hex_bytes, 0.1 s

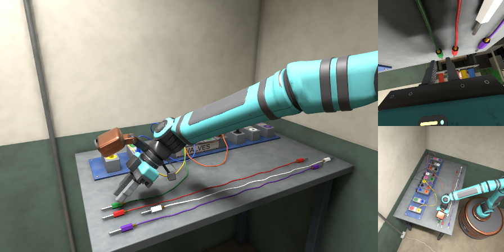R -196 414 607, -65 68 -33, 45 0 -89, 24. Base. Camera 452, 0 32 95, 100 0 0

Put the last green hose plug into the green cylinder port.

824803833800800800C7D800800800
